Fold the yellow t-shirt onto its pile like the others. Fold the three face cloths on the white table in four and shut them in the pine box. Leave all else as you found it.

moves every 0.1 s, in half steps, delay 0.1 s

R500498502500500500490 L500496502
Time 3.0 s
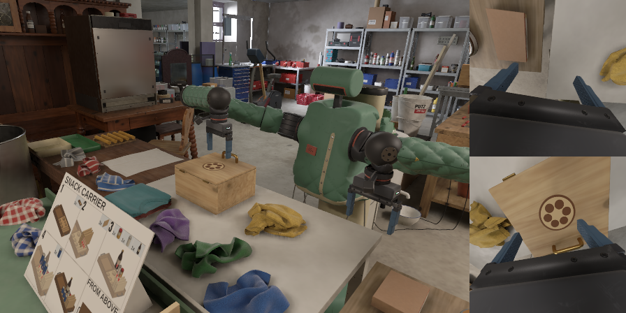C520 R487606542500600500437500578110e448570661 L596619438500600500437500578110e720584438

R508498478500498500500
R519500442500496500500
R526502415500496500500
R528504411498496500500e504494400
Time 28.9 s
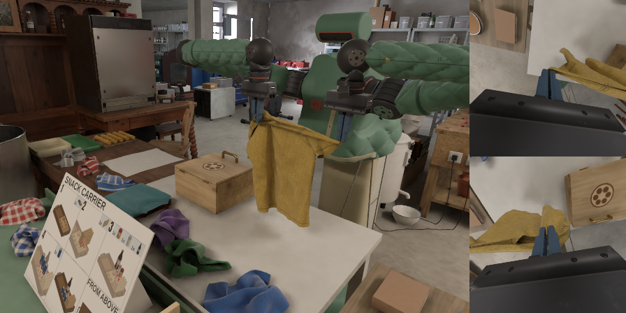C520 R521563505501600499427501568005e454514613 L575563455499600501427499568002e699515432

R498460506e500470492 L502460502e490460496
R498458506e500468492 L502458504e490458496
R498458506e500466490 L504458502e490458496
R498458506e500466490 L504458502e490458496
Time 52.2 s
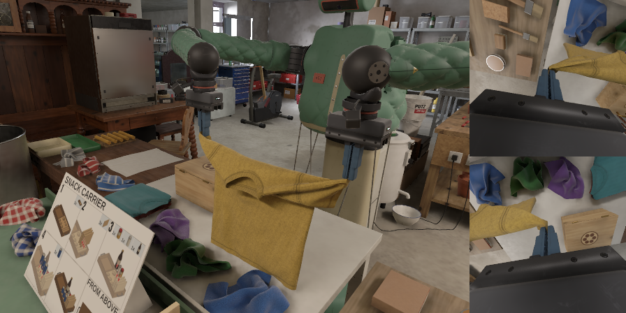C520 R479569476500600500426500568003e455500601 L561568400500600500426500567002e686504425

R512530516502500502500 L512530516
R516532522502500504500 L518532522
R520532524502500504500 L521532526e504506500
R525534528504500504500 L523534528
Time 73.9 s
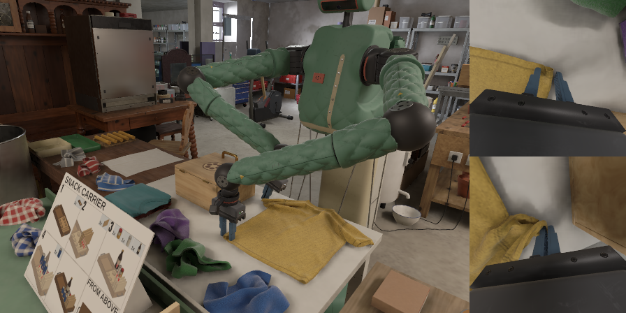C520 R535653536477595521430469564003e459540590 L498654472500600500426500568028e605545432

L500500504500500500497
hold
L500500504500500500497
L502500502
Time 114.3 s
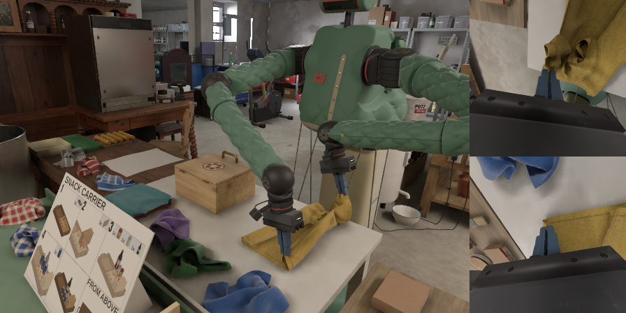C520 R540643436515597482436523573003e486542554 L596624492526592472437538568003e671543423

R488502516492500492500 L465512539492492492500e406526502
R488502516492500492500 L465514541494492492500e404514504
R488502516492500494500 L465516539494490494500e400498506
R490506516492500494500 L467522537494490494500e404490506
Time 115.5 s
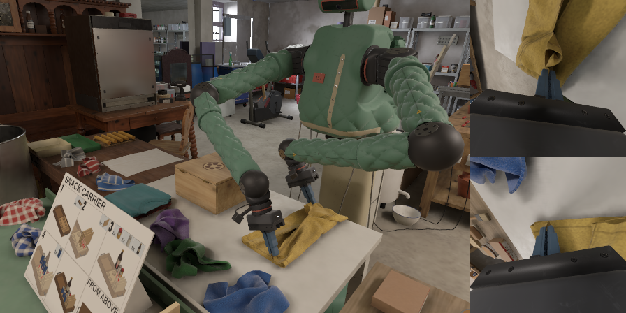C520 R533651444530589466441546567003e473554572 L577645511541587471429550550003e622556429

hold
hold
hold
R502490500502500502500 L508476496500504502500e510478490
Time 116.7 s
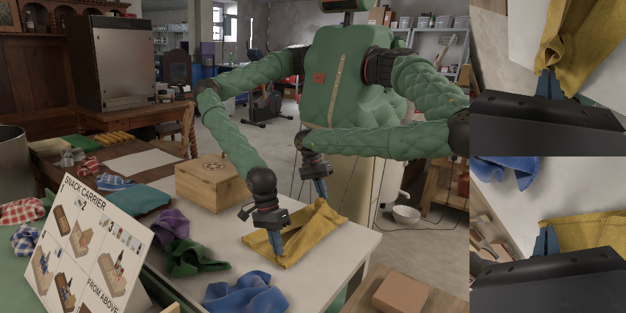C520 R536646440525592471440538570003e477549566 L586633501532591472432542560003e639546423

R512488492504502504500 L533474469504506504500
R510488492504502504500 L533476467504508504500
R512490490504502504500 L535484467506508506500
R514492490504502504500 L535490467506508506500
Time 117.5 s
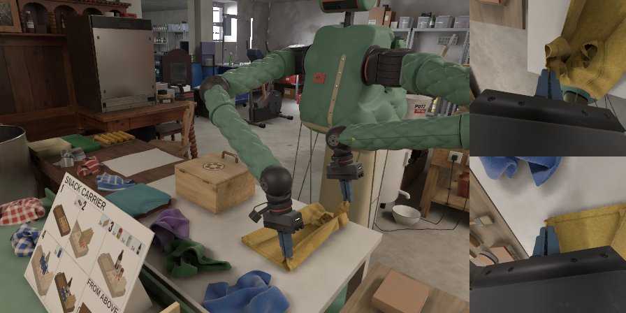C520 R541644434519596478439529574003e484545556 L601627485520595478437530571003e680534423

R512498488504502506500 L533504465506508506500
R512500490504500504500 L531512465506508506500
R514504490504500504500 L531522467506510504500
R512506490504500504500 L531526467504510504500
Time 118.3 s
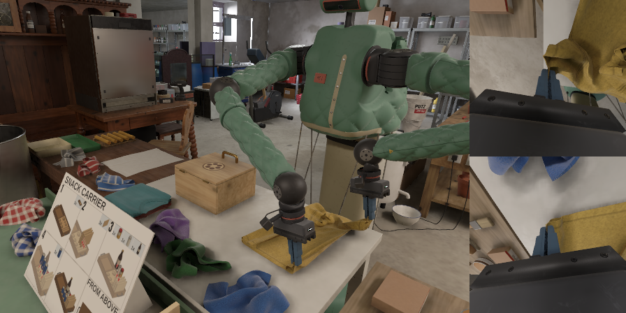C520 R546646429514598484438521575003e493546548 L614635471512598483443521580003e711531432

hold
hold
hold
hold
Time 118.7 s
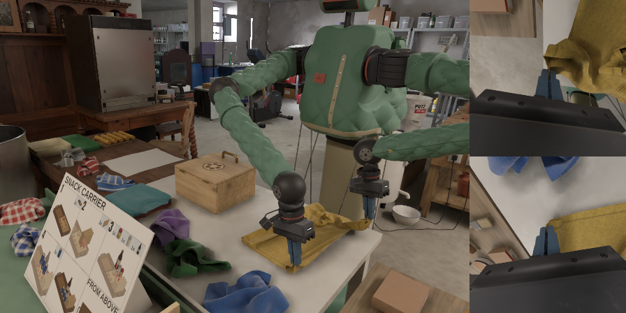C520 R546646429514598483438522575003e493546548 L613634471512598483443521580003e711531432

hold
hold
R496494508 L488488516496496496500
R492490514498500498500 L479480528492492494500
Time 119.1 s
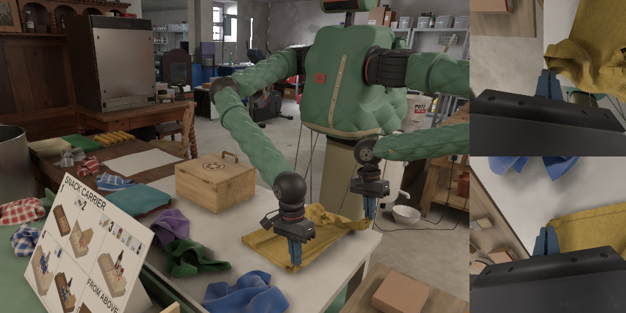C520 R546646429514598483438521575003e493546548 L613634472512598483443521579003e711531432

R488488516496500496500 L473478533490492492500e419506472
R488490516 L473478533488492490500e415504470
R488490516496500496500 L473482535490490490500e413510474
R490490516494500496500 L475490535490490492500e414512478
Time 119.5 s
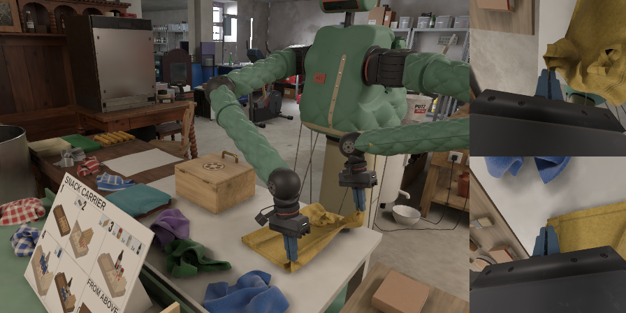C520 R544644432516597481438524575003e489545551 L607630478520595476440531573003e695532427

R488492518492500496500 L473492535490490492500
R488492518492500494500 L473494537490490492500
R484496520494500494500 L473500535492490492500
R486498520494500494500 L473506535494490492500
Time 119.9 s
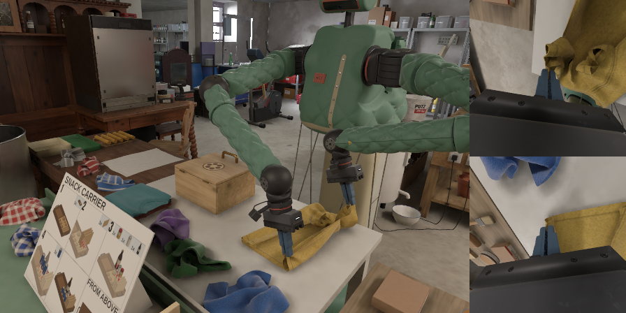C520 R541643435519595476440531574003e484545557 L601629485527592471436540566003e675535422

R486502520494500494500 L473510533494490494500
R488504518494500494500 L473510533494490494500
R488504518494500496500 L475514533496490494500e430520501
R488504516494500496500e492518516 L475520529496490496500e436520503
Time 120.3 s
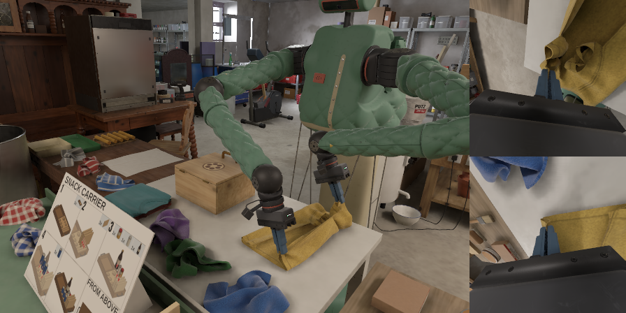C520 R537644439523593472441536572003e479547563 L595632492534589469434546559003e658541422

R490508516494500494500e492522518 L477524528496490496500
R490510516492500494500 L479528526498492496500
R492514514492500494500 L480530524498492498500
R492516512494500496500 L482532520498492498500
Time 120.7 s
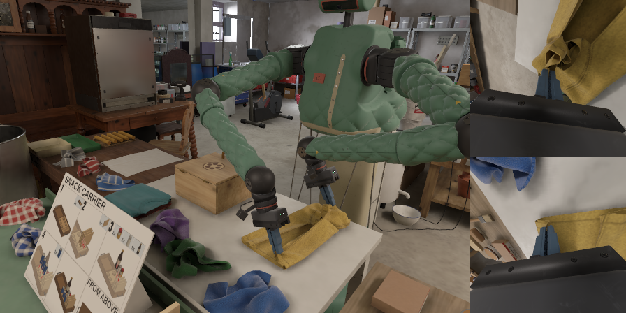C520 R535647442527591467442542570003e475550568 L590638497539587470431549553003e644547423

R494518512494500496500 L486536518498492498500
R496518510494500496500 L488536514500494500500
R498512508 L494522508
L498504504
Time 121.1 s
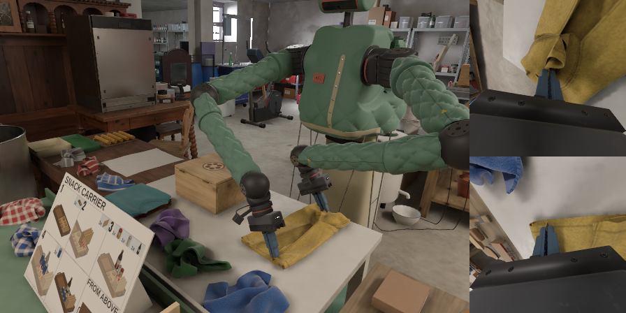C520 R534652444530588464444547568003e473554572 L587646500542586472429550550003e638554425

hold
hold
hold
hold
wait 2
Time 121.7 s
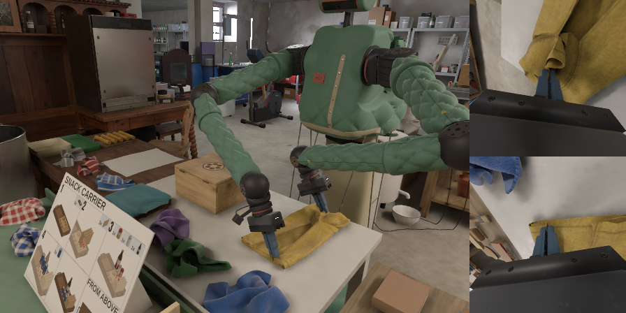C520 R534652444530588464444547568003e473555573 L587646500541587472429550550003e638554425

hold
R500498504 L492504512
R500500504 L482508520
L486506516
Le490496500
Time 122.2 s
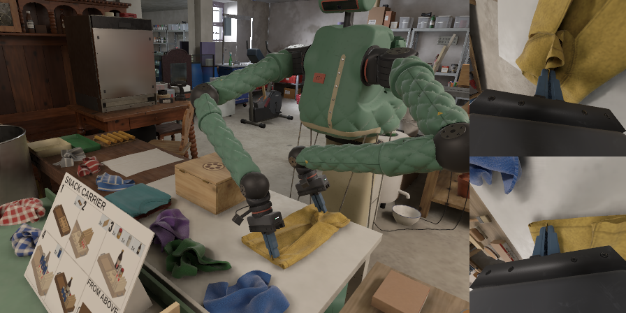C520 R534652444530588464444547568003e473555573 L585648502541587472429550550003e634556426

hold
hold
hold
hold
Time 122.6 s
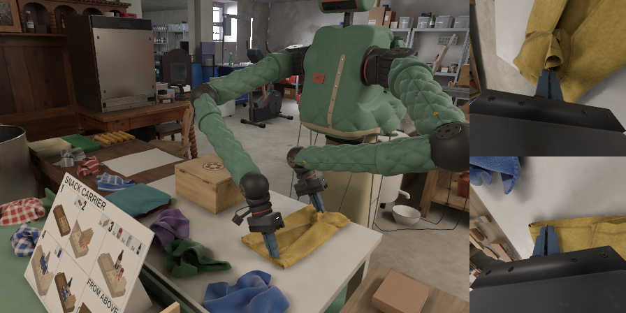C520 R534652444530588464444547568003e473555573 L584648503541587472429550550003e633555426

R500498502500500498523 L498496502498498500525
hold
L500498502500500500500
hold
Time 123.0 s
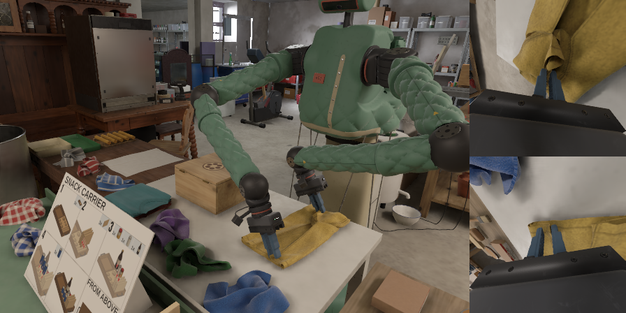C520 R534652444531588464444547568024e473556573 L584648503541586471429550549017e633555426

hold
hold
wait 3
R490468514502504504507 L490460512502504504504
R478438524506508504500 L482428518504508506500
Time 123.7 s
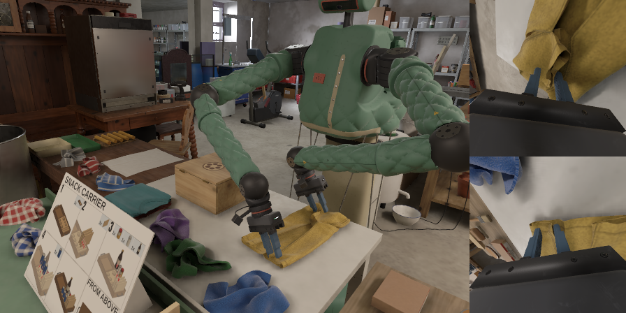C520 R534652444530588464444547568025e473555573 L584648503541587472429550549028e633555426

R475436527508514500500 L484434502508514508500
R475456529512520498500 L490458482514520508500
R477468526514522496500 L491472466516524510500
R474472525516524494500 L493476460518528512500e568454487
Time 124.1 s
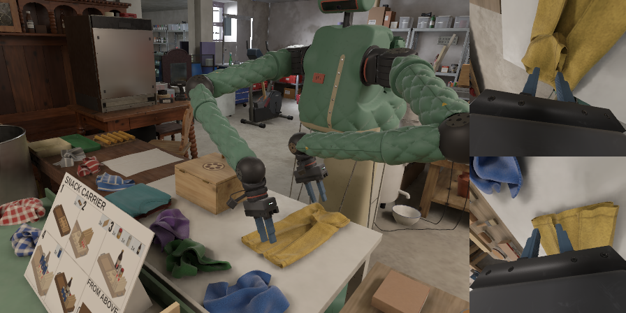C520 R528641449526591466451542576032e468546577 L581636502533591474432542560032e637548424

R473476527516524492500 L493478460518528512500
R471474529514524492500 L491478460518528512500
R473476531514524494500 L493478462516528510500
R475476529516524494500 L493478462516528510500
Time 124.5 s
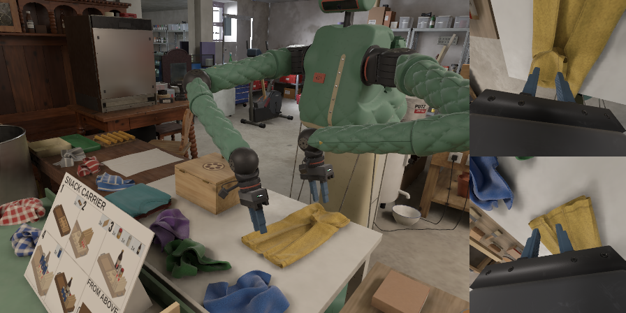C520 R522636454525593472469535588032e464541581 L579631493520596481444527578032e654539421

R478482524514524494500e498486498 L489484460516528510500
R486490516512524496500e502492494 L485490460514530508500
R488494512512524498500 L481494458510532506500
R492498512512524496500 L479496458508532506500
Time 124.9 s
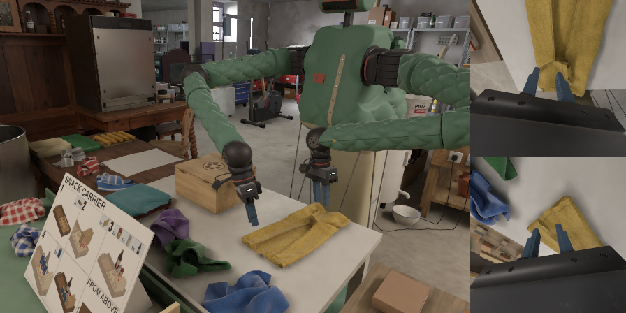C520 R517632459525594477487526596032e462537583 L577628484511599490461514591032e668534421

R492500512510524496500 L479498458510532504500
R492500514510524498500 L479498460510532504500e518486500
R494498512510524498500 L479496460508532506500e516486500
R494498512510524496500 L481496458508532506500e510492502
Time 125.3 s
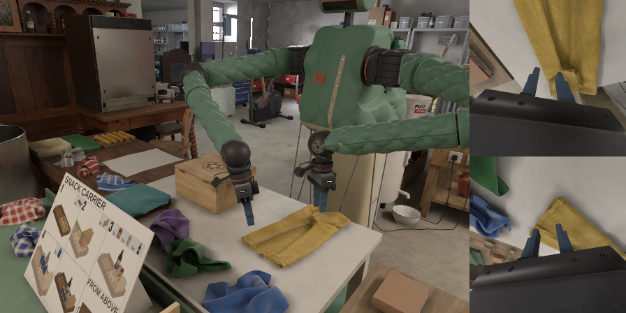C520 R516633461523595481506518598032e462535583 L572628474506600496485505599032e674531422

R494498512510524496500 L481498460510534506500e510498502
R492496510510524498500 L479498458510534506500e508494500
R492498510512524498500 L481498458508532506500
R494500512512524496500 L481496460508532506500
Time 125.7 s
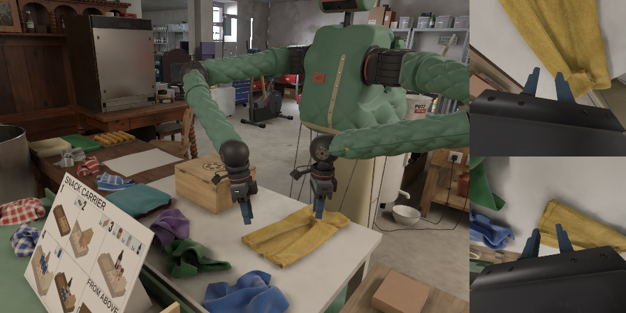C520 R514633463522596484525510596032e462534583 L567628464501600502510498599032e678529422

R494498512510524496500 L481496460510532506500
R494498512510526498500 L477496460510532504500
R498500510510526498500 L467504465508532506500
R502504508510526498500 L457512465506534506500
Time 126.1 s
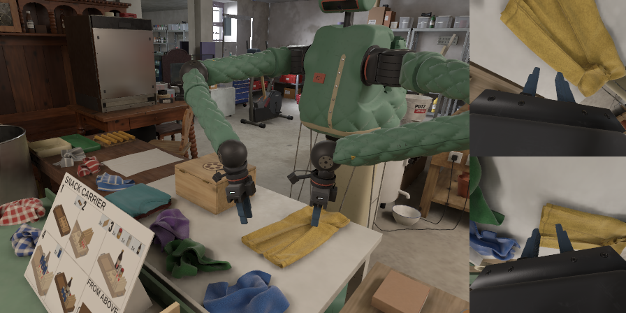C520 R513634465522597488543501590032e462533583 L563628455499599510534491594032e679528422

R506508506510524498500 L449516467504534506500e444512493
R508508504510524496500 L445518469504534508500e440510493
R510506506510526496500 L445520469504532508500e438516495
R510506506510526498500 L445518469504532508500e440522497
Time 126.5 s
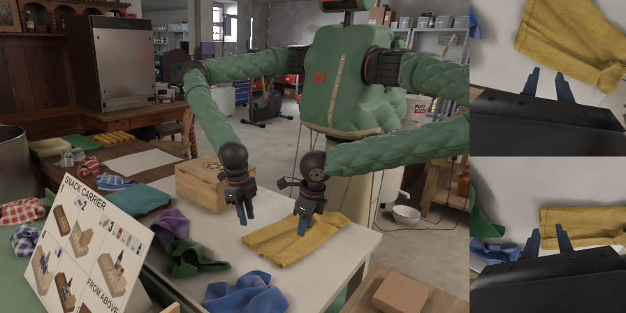C520 R514636465523597491559493580032e463534582 L552632447497599515558489581032e670530421

R508504506510526498500 L445516471504534508500e438518497
R508506506510524498500 L451516473504530508500e440520499
R504502504506514498500 L470508485502518506500
R502496502 L492500496500506502500
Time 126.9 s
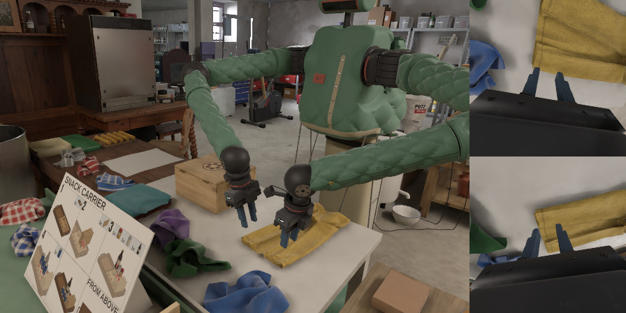C520 R516638466523597495574486566032e464534580 L540637440496598520576490564032e659533421

hold
hold
hold
hold
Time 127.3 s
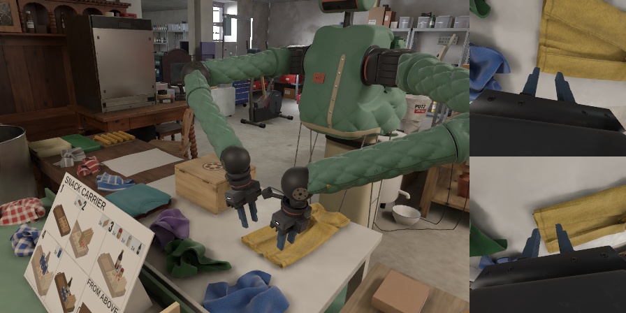C520 R516638466524597495575485565032e464534580 L539637439496598521578490562032e658533421

R498498502
hold
R500498504
hold
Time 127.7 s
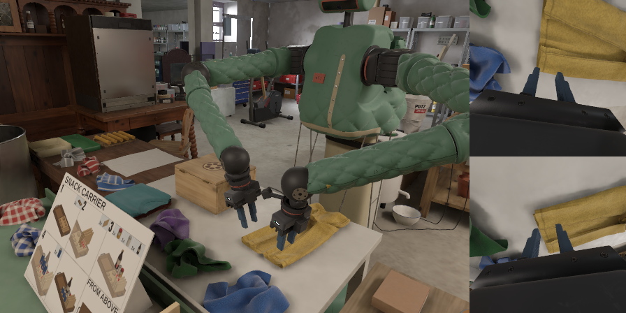C520 R515638466524597495575485565032e464534580 L539638439496598521578490562032e658533421

hold
hold
R494520496502498504500 L494518502496498496500
R490542492504496506500 L488540500494496492500
R492548492504496506500 L488548500494496492500
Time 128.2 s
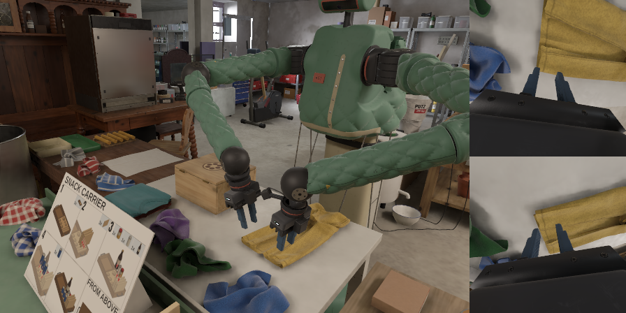C520 R515640466523597496574486565032e465535579 L539639439497598520578490562032e657534421

R492540494502498504500 L490542500494496494500
R498532498500498502500 L496532504e464516503
R502524502e518526480 L500524504
R502522504 L500522504
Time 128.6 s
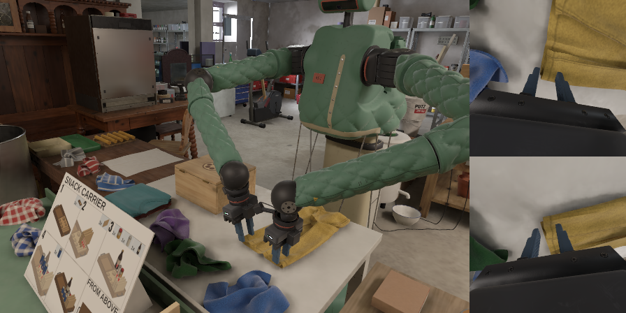C520 R513650464520598499573486567032e468541575 L537650438501599516576489565032e650537421

R500520504 L500520504
R500514504 L502514502
R500502502
hold
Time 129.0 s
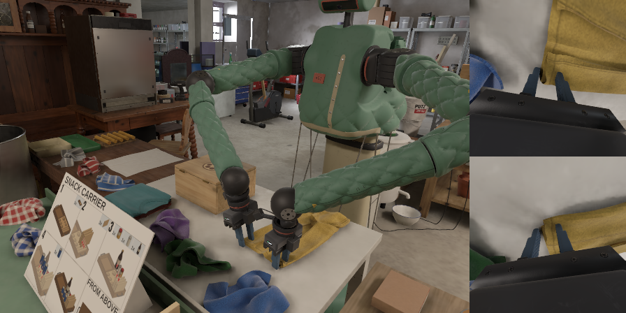C520 R513654464520598498573486567031e469542574 L537654439501599516576489564032e648539422

hold
hold
R500502502500500500497 L500498500500500500497
hold
hold
